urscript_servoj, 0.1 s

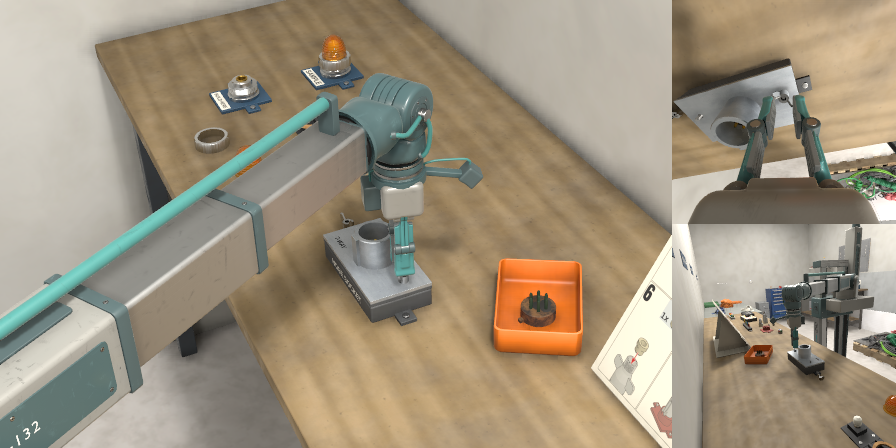R joints 59 89 174 174 0 -89 -134, 470 -690 79, 0 0 -100, -97 26 0, 20. Torso joints 650. Base. Camera -614 -218 971, 77 -27 -57, -38 -92 -7
servoj([1.0236, 1.5544, 0.174, 0.174, 0.0001, -1.5586, -2.3365])
rq_move(202)
set_torso([0.650])
set_base([0.000, 0.000, 0.0000])

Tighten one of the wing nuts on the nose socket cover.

servoj([1.0230, 1.5501, 0.174, 0.174, -0.0021, -1.5537, -2.8944])
